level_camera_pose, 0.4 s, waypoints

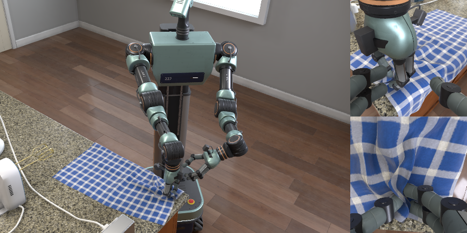R 43 1128 1076, 0 100 1, 45 -1 90, 0, tips 0 -14 146, 12 1 147, -12 6 147. L 108 1036 1120, -86 48 -17, -20 0 98, 50, tips 0 34 145, 12 -33 147, -12 -33 147. Camera 2061, 3 56 83, 100 -6 0
R511782519500600501545499590000t500500500i500500500m500500500 L527759530414548483480500598050t500500500i500500500m500500500

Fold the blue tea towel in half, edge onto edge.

R511779519501600501544499590000t500511495i500492496m500490496 L530758529411541481479500598050
